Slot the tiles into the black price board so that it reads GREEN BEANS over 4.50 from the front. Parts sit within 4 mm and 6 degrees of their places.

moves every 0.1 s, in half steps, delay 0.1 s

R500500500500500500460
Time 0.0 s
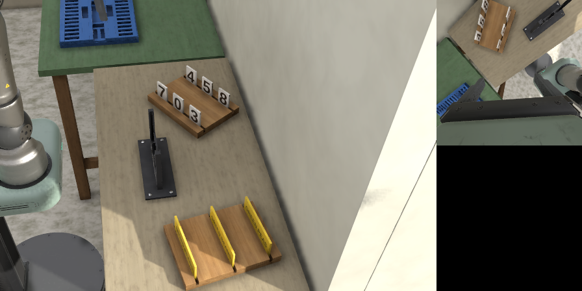C546 R435704583513599497465502406110e377653511

R506512499498502498460
R519528498497506495460
R534550495496510491460
R546570493495512487500
R553582493493516486500
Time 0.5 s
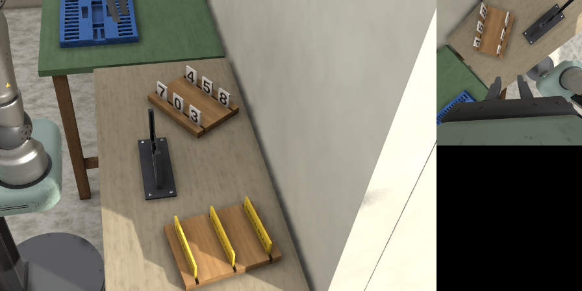C546 R441712582518598493460501408029e377653512

R557586493493518484500
R557586491491516484500
R557586490491516484500
R557588491491516486500
R555588489491518486500
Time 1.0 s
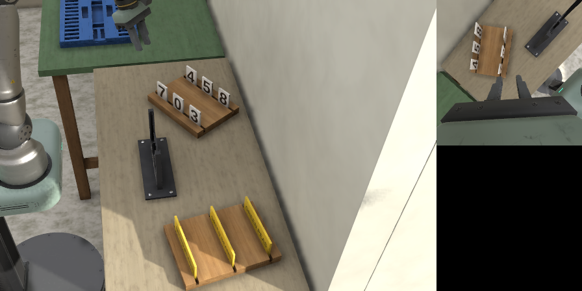C546 R456736580529594482446501416029e383655522

R557588491489518485500
R557586491489516485500
R555584491489516485500e531534574
R549580490488516487500e530540574
R540566494492512490500e526538561
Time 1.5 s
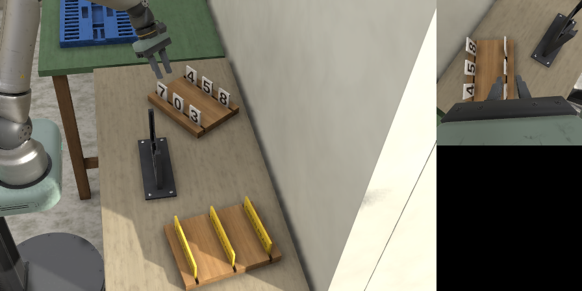C546 R472760577537587466433500426029e392663541

R530546494493508492500
R517524497
hold
R500500500500500500500
hold
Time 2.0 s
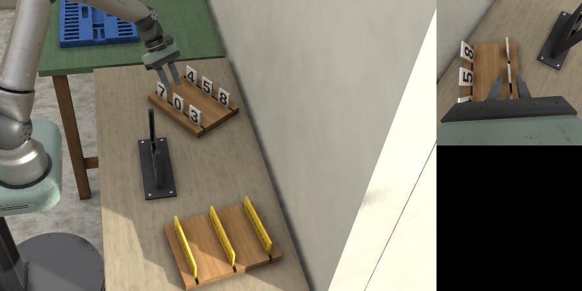C546 R477769576538584461429500430029e397669551

hold
hold
R505510495
R510522490
R513532484
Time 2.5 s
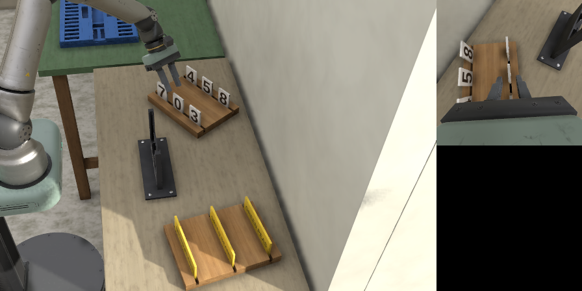C546 R478770576538584461429500430029e397669551

R514536482
R513530484
R510520490
R505512495
hold
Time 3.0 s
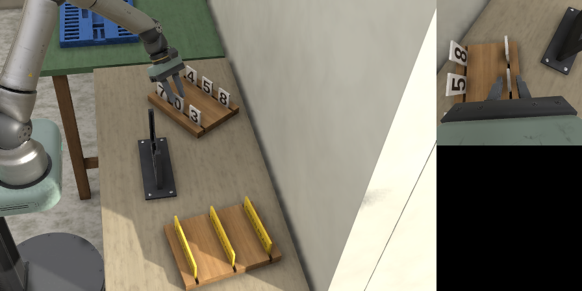C546 R481777572538584461429500430029e401672554

hold
R498498500500500500470
hold
R500500500
hold
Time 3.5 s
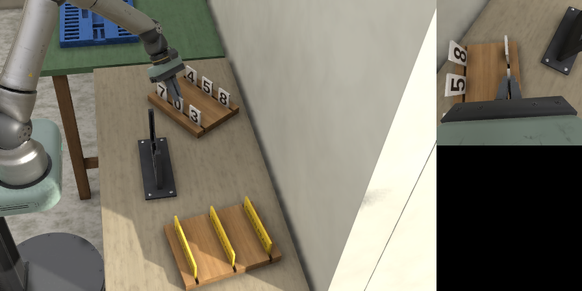C546 R481778572538584461429500430005e401672554

hold
hold
R500480500
R500460498500502500500
R497452485500504500500
R496452469500506500500
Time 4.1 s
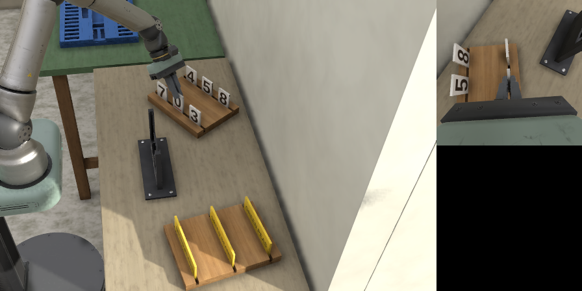C546 R481773572538584461428500430005e400671552

R492448441500514500500
R489444418500520500500
R485446405500522500500
R484448401500522500500
R486452399498522500500
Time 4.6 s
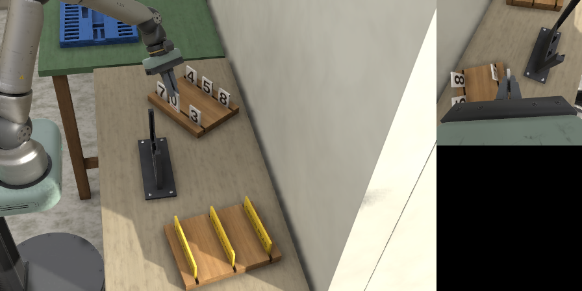C546 R479759554533584456420500441005e395662538

R487452397498524500500
R485454397500524500500
R484454399500524500500
R484456399498524502500
R484460399498522502500
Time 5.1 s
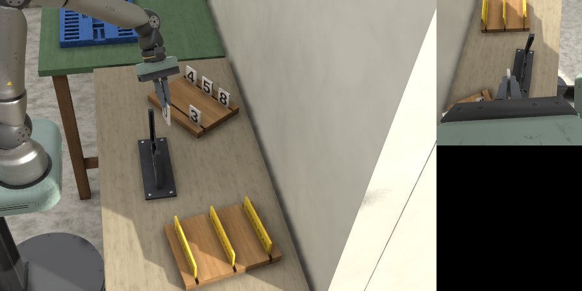C546 R475746526523584450408501460005e388656521

R484464399500522500500
R485472407500522500500
R490488432498516500500
R494500458498510500500
R498504479
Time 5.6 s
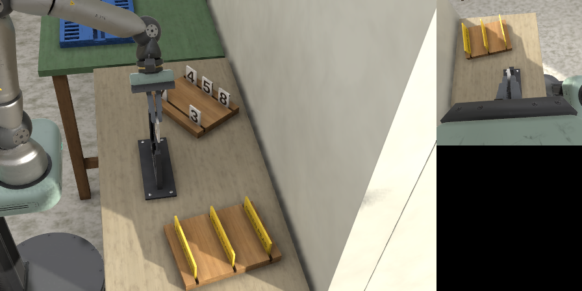C546 R471738501512584447402500478005e383654510

hold
hold
hold
hold
R498508502
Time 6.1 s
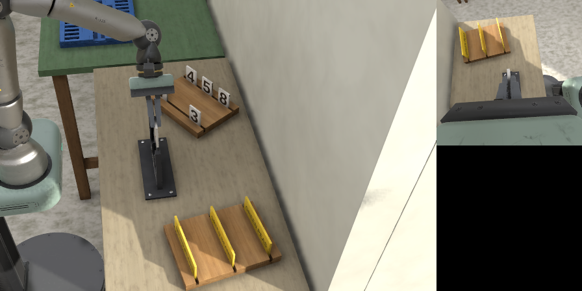C546 R470738498511583446402500480005e383654510

R498520502500502500500
R498534500
R500544498
R501560496
R501572496e529508537
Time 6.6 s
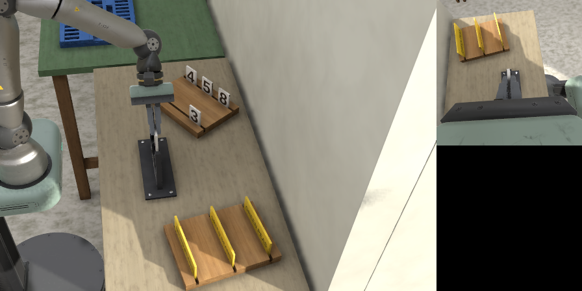C546 R470747498511583446402500481005e386654512

R500574498e532512541
R500570498500500500500e535514540
R500566498e533514538
R500556498
R500540498
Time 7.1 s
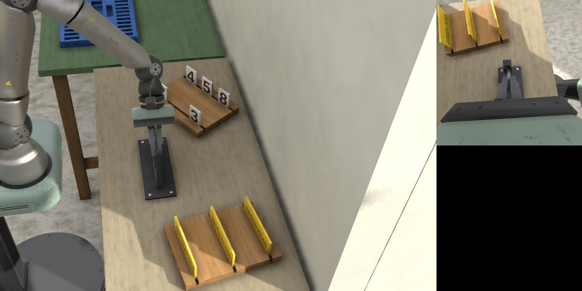C546 R470766498510583446402500481005e395658523

R500524498
R500510498
hold
hold
R500500498500500500525
hold
